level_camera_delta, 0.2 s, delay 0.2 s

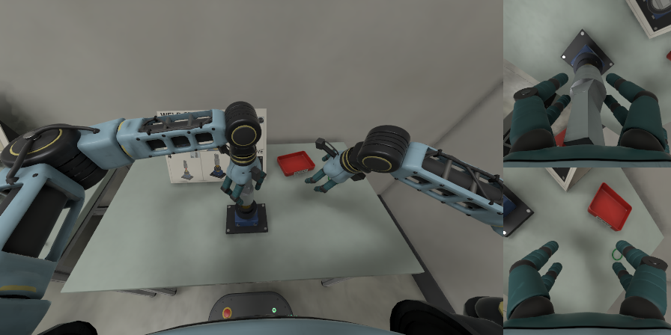R 219 408 331, -11 88 46, 65 -28 70, 79, tips 19 -48 131, 19 48 131, -19 48 131, -19 -48 131. L -20 408 269, -1 100 0, 70 1 72, 52, tips 19 34 131, 19 -34 131, -19 -34 131, -19 34 131. Base. Camera 607, 0 75 66, 100 0 0

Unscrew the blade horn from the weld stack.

R500500500500500500501t500500500i500500500m500500500r500500500 L500500500500490500467t500486500i500514500m500514500r500486500 B500500500
